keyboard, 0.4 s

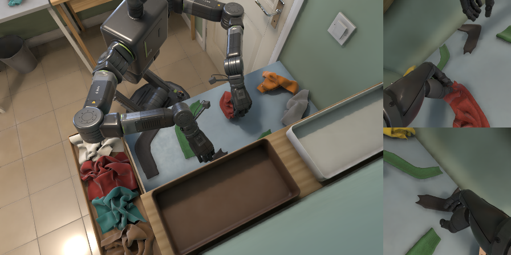R 25 936 300, 0 100 0, 66 0 -75, 30, tips 15 24 124, 21 70 125, 4 69 125, -12 70 122, -27 72 109. L 177 977 490, 4 99 -11, -31 12 94, 0, tips 15 -39 125, 22 -51 126, 4 -52 126, -13 -47 122, -28 -49 109. Base. Camera 1043, -3 92 40, 100 3 0

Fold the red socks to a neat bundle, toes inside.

L> a1 r3 w3 k1 e1
